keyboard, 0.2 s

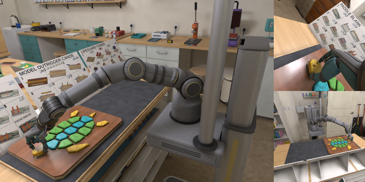R -405 532 613, 0 100 0, -98 0 20, 24, tips 13 14 104, 13 63 105, 6 38 53. Base. Camera 589, -2 44 90, 100 4 0

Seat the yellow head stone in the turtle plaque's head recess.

> f6 q1 x15
